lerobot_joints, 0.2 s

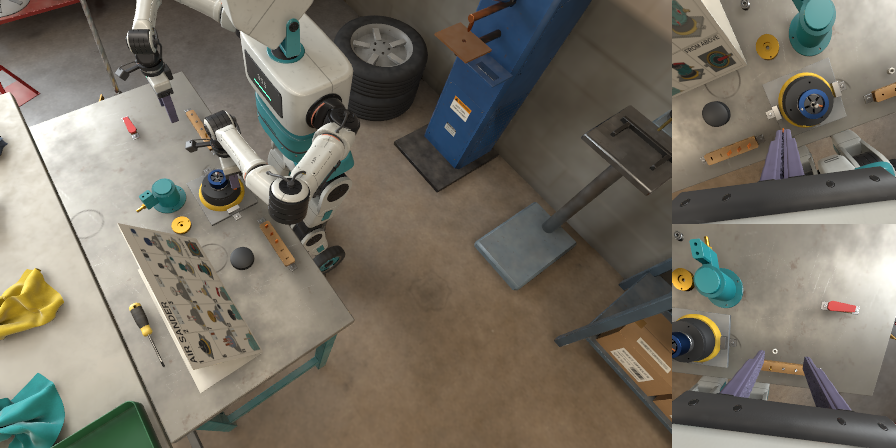R joints 106 57 -95 121 -78 93 -116, 379 -231 168, 0 0 -100, -1 -100 0, 70. L joints 108 35 -101 127 -77 82 76, 324 108 141, -1 1 -100, -23 -97 -1, 2. Torso joints 396. Base. Camera 526 801 1203, -32 -34 -88, -82 56 8
{"right_j1.pos": 106.0, "right_j2.pos": 57.1, "right_j3.pos": -95.3, "right_j4.pos": 121.0, "right_j5.pos": -78.5, "right_j6.pos": 92.6, "right_j7.pos": -115.8, "right_grip.pos": 55, "left_j1.pos": 108.3, "left_j2.pos": 34.9, "left_j3.pos": -100.6, "left_j4.pos": 126.7, "left_j5.pos": -77.5, "left_j6.pos": 81.8, "left_j7.pos": 76.5, "left_grip.pos": 1, "t1.pos": 396.2, "forward.pos": 0.0, "left.pos": 0.0, "turn_left.pos": 0.0}

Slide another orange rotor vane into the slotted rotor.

{"right_j1.pos": 105.9, "right_j2.pos": 57.1, "right_j3.pos": -95.3, "right_j4.pos": 121.0, "right_j5.pos": -78.4, "right_j6.pos": 92.6, "right_j7.pos": -115.8, "right_grip.pos": 55, "left_j1.pos": 108.1, "left_j2.pos": 25.3, "left_j3.pos": -97.7, "left_j4.pos": 119.4, "left_j5.pos": -75.3, "left_j6.pos": 82.3, "left_j7.pos": 75.8, "left_grip.pos": 0, "t1.pos": 396.2, "forward.pos": 0.0, "left.pos": 0.0, "turn_left.pos": 0.0}
